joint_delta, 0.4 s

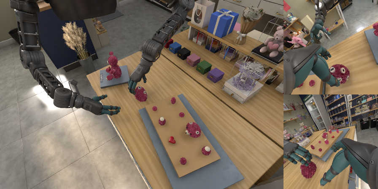R joints 22 21 -44 85 84 -48 2, 457 60 121, -45 69 -57, 84 55 0, 96, tips 15 -12 123, 24 105 124, 6 106 125, -10 40 66. L joints -8 61 -25 126 57 -47 -18, 357 208 106, 0 0 -100, -55 83 0, 84, tips 15 2 124, 21 -96 126, 4 -96 125, -13 -96 122. Torso joints 439. Base. Camera 929 211 729, -63 1 -78, 13 99 -9

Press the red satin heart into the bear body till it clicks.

Rt500500500m499500500r500500500 L502500500500501499500495t500504499i497495500m500527490r501521496 B500500500
